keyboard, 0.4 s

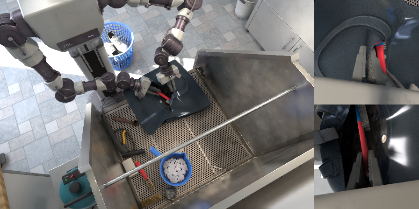R -2 1107 507, 86 50 -10, -45 66 -61, 10. L 70 1059 497, 29 86 -42, -84 2 -54, 7. Camera 1142, -2 93 37, 100 2 0

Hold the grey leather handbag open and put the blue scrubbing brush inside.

R> d32 f2 w16 i2 q3 l1 x10 L> x3
